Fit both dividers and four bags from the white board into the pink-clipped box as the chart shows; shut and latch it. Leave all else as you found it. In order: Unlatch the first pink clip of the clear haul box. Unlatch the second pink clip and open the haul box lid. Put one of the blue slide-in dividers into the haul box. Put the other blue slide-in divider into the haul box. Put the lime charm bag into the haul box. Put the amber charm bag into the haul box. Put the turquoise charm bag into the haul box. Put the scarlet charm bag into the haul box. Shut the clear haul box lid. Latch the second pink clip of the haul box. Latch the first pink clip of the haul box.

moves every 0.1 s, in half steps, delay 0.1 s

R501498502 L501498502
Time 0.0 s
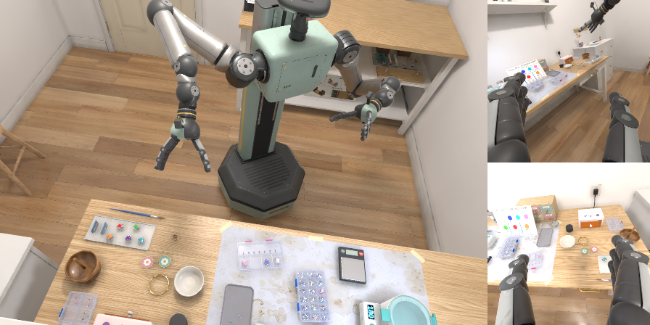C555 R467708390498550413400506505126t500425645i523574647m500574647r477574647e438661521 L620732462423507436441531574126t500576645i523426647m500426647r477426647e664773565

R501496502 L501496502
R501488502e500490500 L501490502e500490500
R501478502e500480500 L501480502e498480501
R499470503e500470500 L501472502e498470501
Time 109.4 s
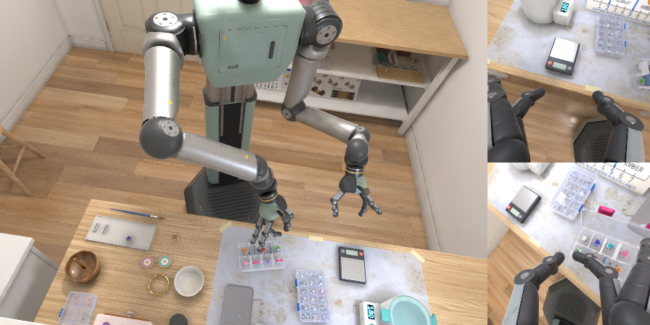C555 R549753359539584463419513443011t500484645i523603629m500513646r477603629e461647369 L612753376504579439400500493075t500548645i523398630m500455646r477398630e564726476

hold
hold
hold
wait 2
R502500478
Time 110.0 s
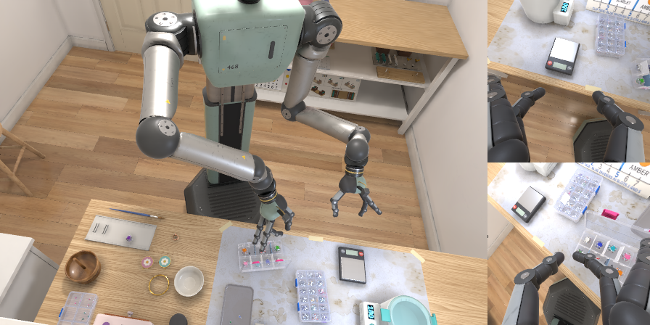C555 R550752359542584464420514441012t500484645i523603629m500514646r477603629e460646369 L612753376504579439400500493075t500548645i523398630m500455646r477398630e564726476

R506500454
R506502443500498500500
R507508444
R502526465
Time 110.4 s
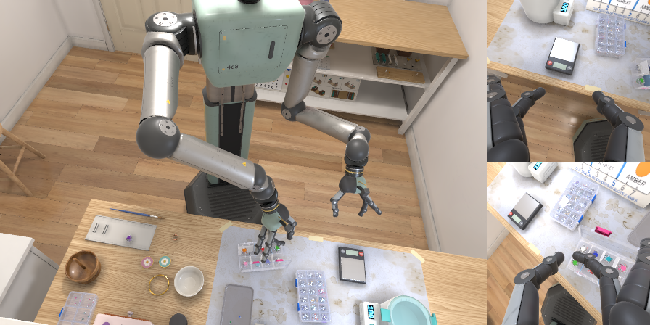C555 R551753349542584465421514441012t500484645i523603629m500514646r477603629e460646369 L612753376504579439400500493075t500548645i523398630m500455646r477398630e564726476

R500540491
R497536515
R494524532
R492512545497500499500
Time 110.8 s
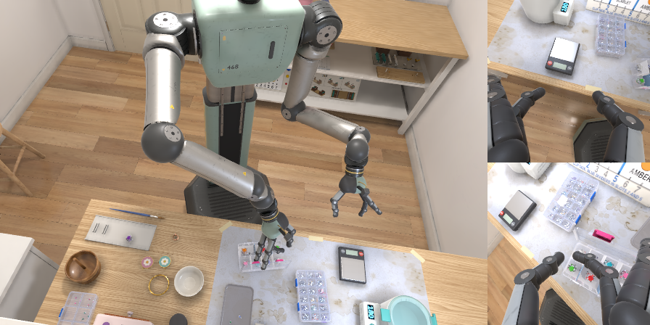C555 R551760348542584465421514441012t500484645i523603629m500514646r477603629e462651369 L613753376504579439400500493075t500548645i523398630m500455646r477398630e564726476

R489504548495500498500
R486498552488502495500
R484500556483502493500
R482510557480502492500e489534506
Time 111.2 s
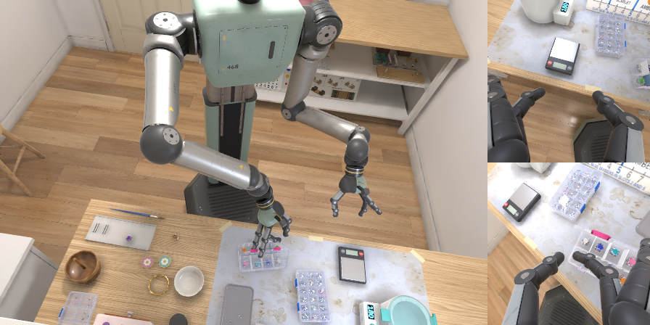C555 R549762358543580460421513440012t500484645i523603629m500514646r477603629e460653370 L612753376504579439400500493075t500548645i523398630m500455646r477398630e564726476

R485522553480504492500e488554511
R489538544480504492500e507556514
R493548535480504492500
R497550524482502491500
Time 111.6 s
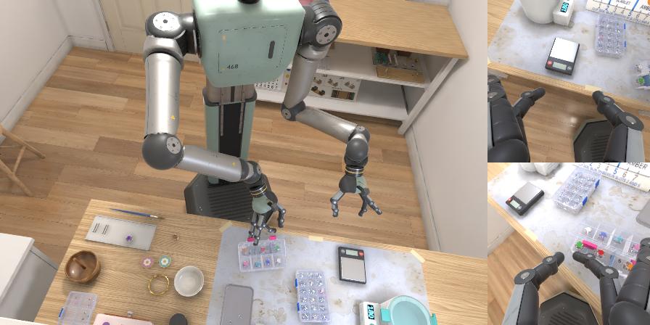C555 R547768368546571447420508440012t500484645i523603629m500514646r477603629e460663372 L612753376504579439400500493075t500548645i523398630m500455646r477398630e564726476

R497550520485502492500
R498542513
R497530508496500497500e515526512
R498518505e502520508
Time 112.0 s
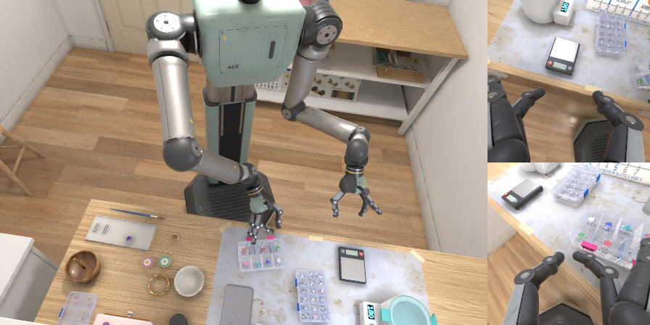C555 R546777371548564441419506441012t500484645i523603629m500514646r477603629e470670375 L613753376504579439400500493075t500548645i523398630m500455646r477398630e564726476

R497510504
R498504501
R498506501
R499506503
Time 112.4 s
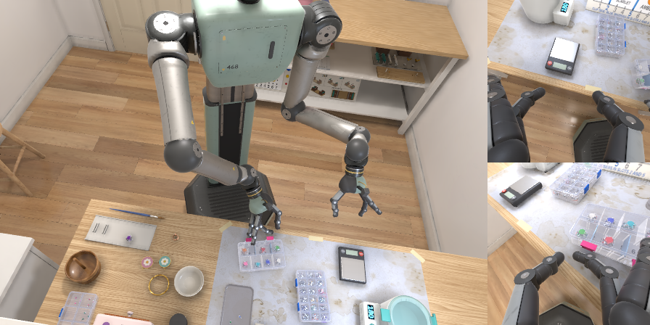C555 R546780372549564441420506441012t500484645i523603629m500514646r477603629e471672376 L612753376504579439400500493075t500548645i523398630m500455646r477398630e564726476

R498506501r500501499e493510504
R498504501r500500499
R498504501
R499506503r500501499
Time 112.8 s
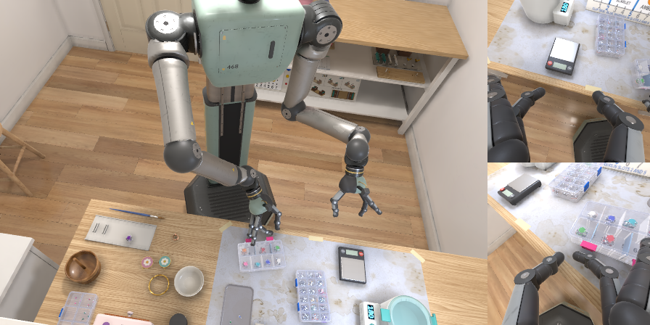C555 R546781372549564441420506441012t500484645i523603629m500514646r477601630e470674377 L612753376504579439400500493075t500548645i523398630m500455646r477398630e564726476

Rr500504496
R500502500r500504496
hold
hold
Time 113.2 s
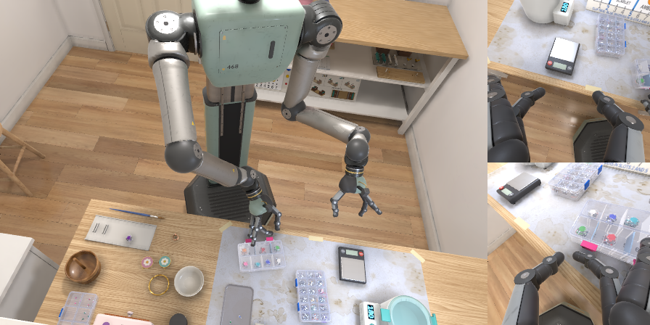C555 R546783372549564441420506441012t500484645i523603629m500514646r477600631e471675377 L613753376504579439400500493075t500548645i523398630m500455646r477398630e564726476

Rr500504496
R498498505r500504496
R497492520e494504501
R498484530e493504499
R497468520
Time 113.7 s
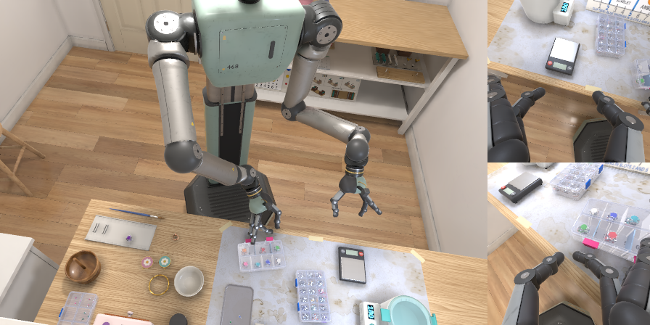C555 R546782374549564441420506441012t500484645i523603629m500514646r477600632e470675378 L613753376504579439400500493075t500548645i523398630m500455646r477398630e564726476

R499454498
R500462482
R501480477
R500500482
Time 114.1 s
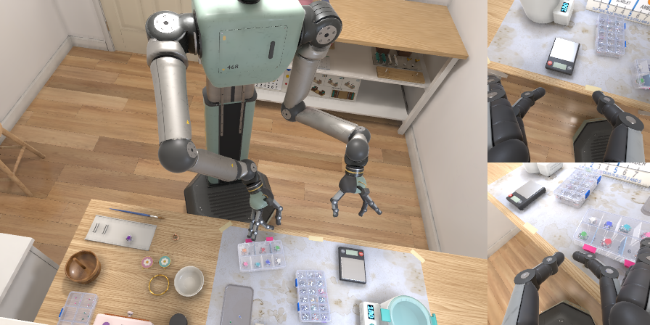C555 R546774373549564441420506441012t500484645i523603629m500514646r477600632e468671375 L613753376504579439400500493075t500548645i523398630m500455646r477398630e564726476

R500510491
R500518500
R500522504
R499522507r500502498
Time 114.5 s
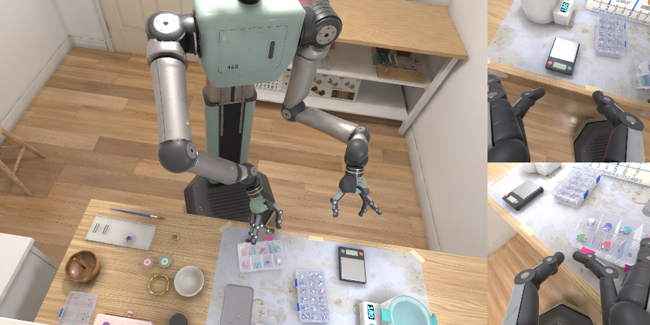C555 R546777371549564441420506441012t500484645i523603629m500514646r477600631e467672375 L613753376504579439400500493075t500548645i523398630m500455646r477398630e564726476

R497520506r500502498
R496514502r500505495
R498508501r500504496
R499504507
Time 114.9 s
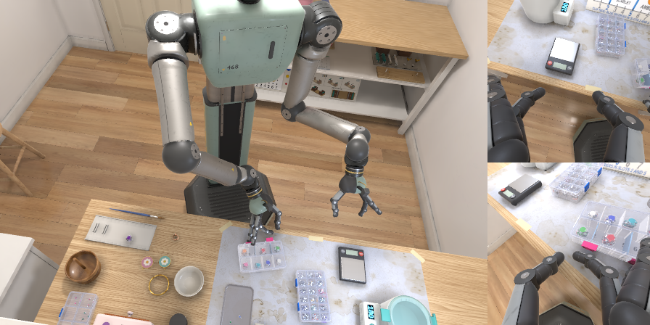C555 R546781372549564441420506441012t500484645i523603629m500514646r477600631e469674377 L613753376504579439400500493075t500548645i523398630m500455646r477398630e564726476

R500502518r500504496
R513494525r500504496
R530486527
R550478519
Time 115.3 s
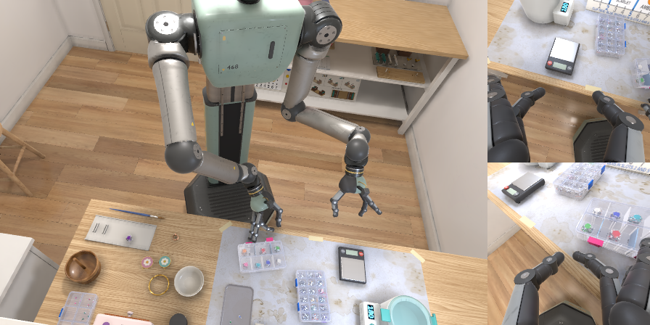C555 R548781376549564441420506441012t500484645i523603629m500514646r477600632e471676378 L612753376504579439400500493075t500548645i523398630m500455646r477398630e564726476

R566474511e506522512
R567474503
R554476499
R536480488
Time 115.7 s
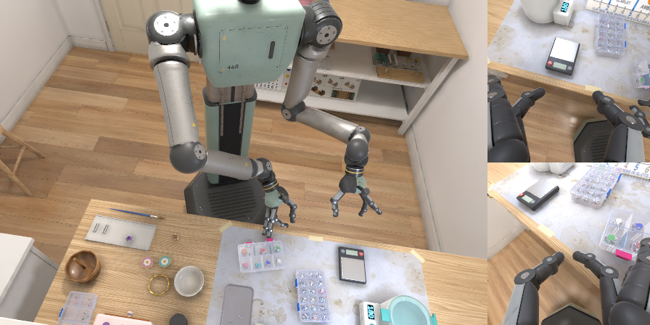C555 R562776377549564441420506441012t500484645i523603629m500514646r477600632e473679380 L613753376504579439400500493075t500548645i523398630m500455646r477398630e564726476

R517488480
R503500480
R499512489
R500520500
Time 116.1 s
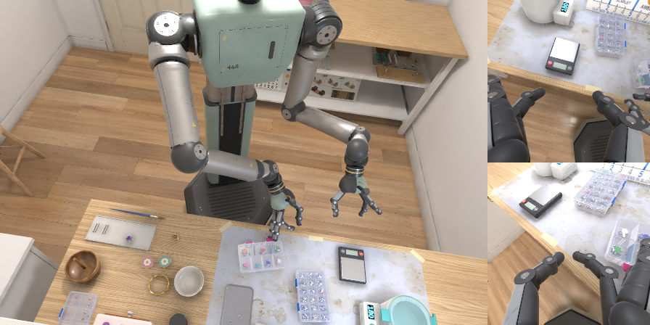C555 R566775374549564441420506441012t500484645i523603629m500514646r477600632e474680380 L613753376504579439400500493075t500548645i523398630m500455646r477398630e564726476

R500522504
R497520508r500502498
R497518506r500502498
R497512504r500504496
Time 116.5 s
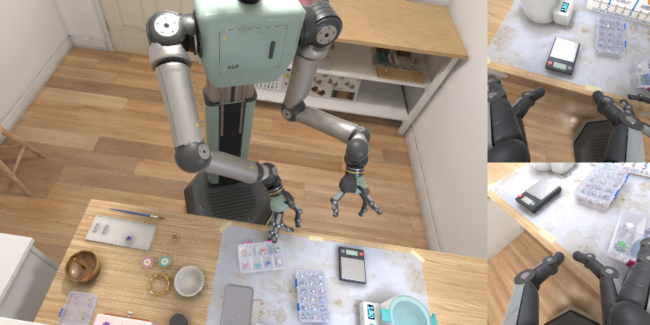C555 R566780374549564441420506441012t500484645i523603629m500514646r477600632e476682382 L613753376504579439400500493075t500548645i523398630m500455646r477398630e564726476

R498508501r500504496
R497504506
R496502513
R498500513
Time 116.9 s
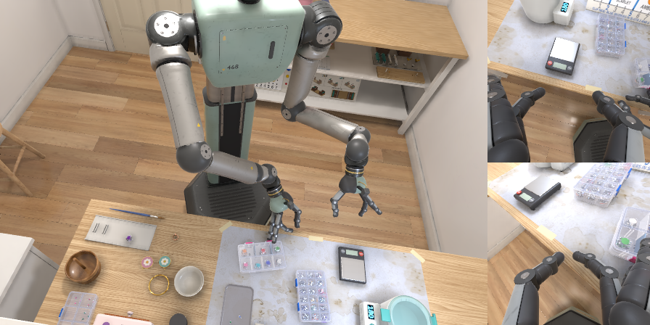C555 R565782375549564441420506441012t500484645i523603629m500514646r477600632e477683383 L613753376504579439400500493075t500548645i523398630m500455646r477398630e564726476

hold
hold
hold
R493482517500502500500t500497500m500504500
R481466528503504501500t500493500m500507500
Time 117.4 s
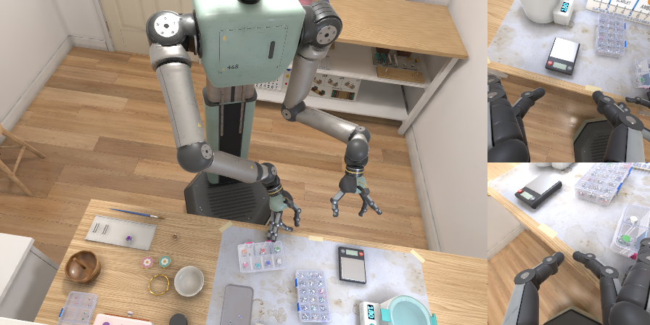C555 R565782376549564441420506441012t500484645i523603629m500514646r477600632e477683383 L613753376504579439400500493075t500548645i523398630m500455646r477398630e564726476

R453458518506510503500t500490500m500510500
R427456498510516506500t500488500m500512501
R412458483513518507500t500488500m500512501e389510490
R406462475514520509500t500487500m500512500
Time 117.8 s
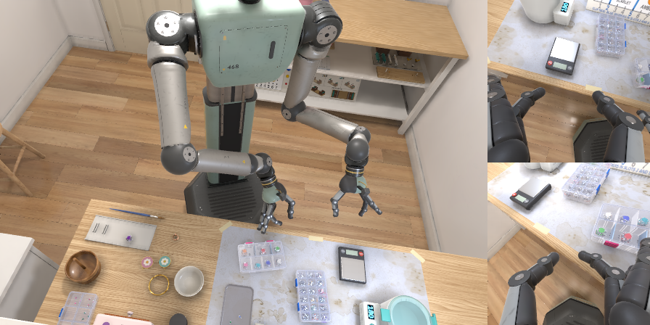C555 R554773379542569441415507448033t500474645i523603629m500525647r477599632e467681380 L613753376504579439400500493075t500548645i523398630m500455646r477398630e564726476

R404464471514522511500t500488500m500511500
R407464472514522509500
R409466473514520509500
R412466474514520509500e418552563
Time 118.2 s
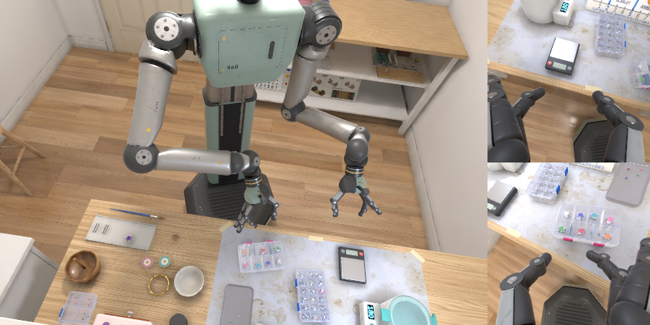C555 R533765373528578443407506463056t500462645i523603629m500536647r477599632e440687384 L612753376504579439400500493075t500548645i523398630m500455646r477398630e564726476

R414468473512520510500e449548558
R424470474511518508500e479550556
R435476480510516506500e500552552
R452484486507512505500e512534532
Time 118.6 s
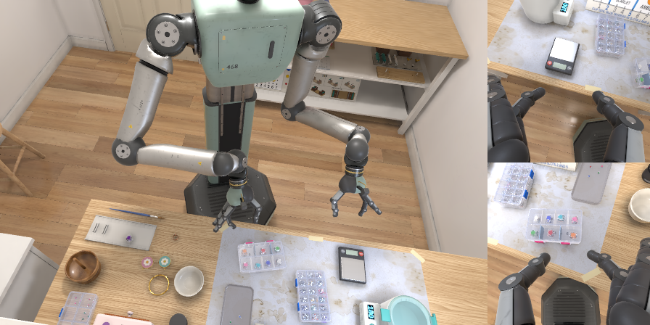C555 R515758367516584448403504476058t500461645i523603629m500537647r477599632e426697397 L612753376504579439400500493075t500548645i523398630m500455646r477398630e564726476

R473486491505508504500e518474466
R478488493505506504500e516420417
R471490488505508504500e510404416
R469490489505508504500e504420439
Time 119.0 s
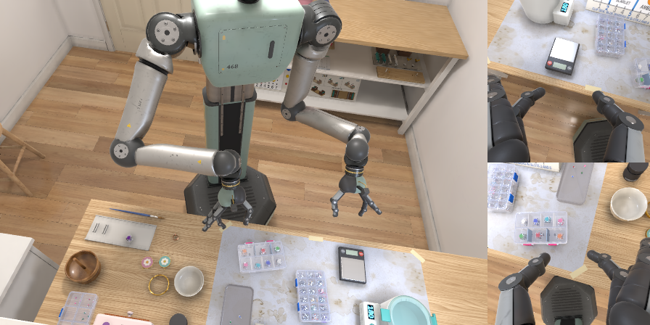C555 R508755365511586450402502482059t500461645i523603629m500537647r477599632e427693393 L612753376504579439400500493075t500548645i523398630m500455646r477398630e564726476

R469486492506508503500e500438462
R467484492506508503500e497446472
R474488493505506504500e496460479
hold
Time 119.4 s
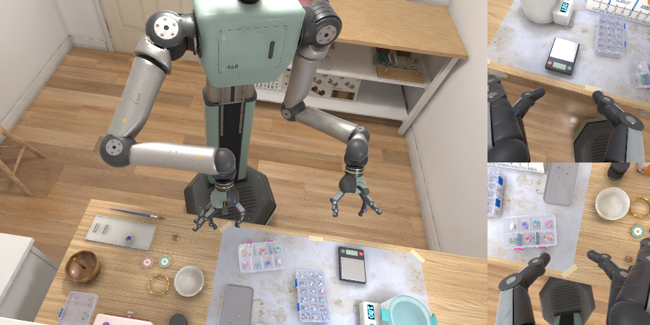C555 R501753362506588453401500488059t500461645i523603629m500537647r477599632e426679383 L612753376504579439400500493075t500548645i523398630m500455646r477398630e564726476

R498498501
hold
hold
hold
hold
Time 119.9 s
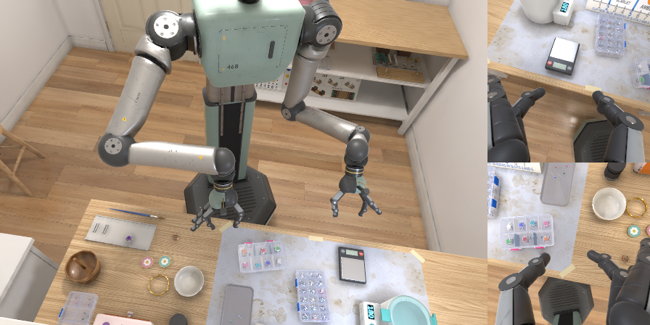C555 R500753362505588453401499488059t500461645i523603629m500537647r477599632e426676382 L612753376504579439400500493075t500548645i523398630m500455646r477398630e564726476

R501498502
R504498503
hold
hold
hold
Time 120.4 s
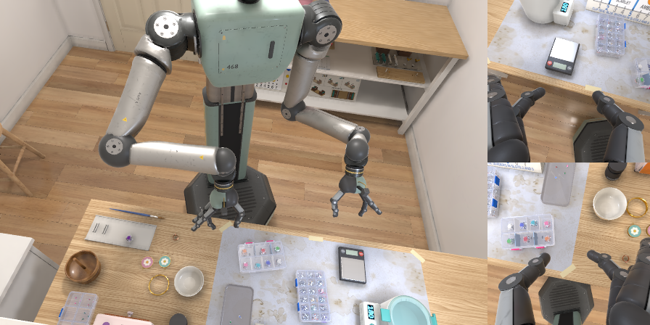C555 R501753362505588453401499488059t500461645i523603629m500537647r477599632e427676381 L612753376504579439400500493075t500548645i523398630m500455646r477398630e564726476

hold
hold
hold
hold
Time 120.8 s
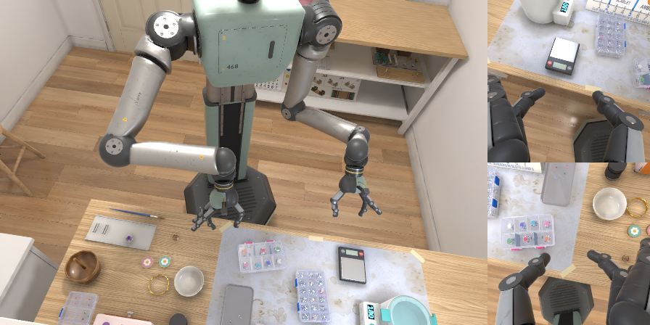C555 R500753362505588453401499488059t500461645i523603629m500537647r477599632e427676381 L612753376504579439400500493075t500548645i523398630m500455646r477398630e564726476

hold
hold
hold
hold
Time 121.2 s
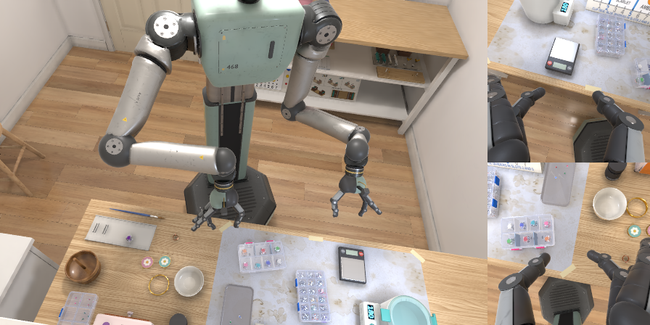C555 R500753362505588453401499488059t500461645i523603629m500537647r477599632e427676381 L612753376504579439400500493075t500548645i523398630m500455646r477398630e564726476

done
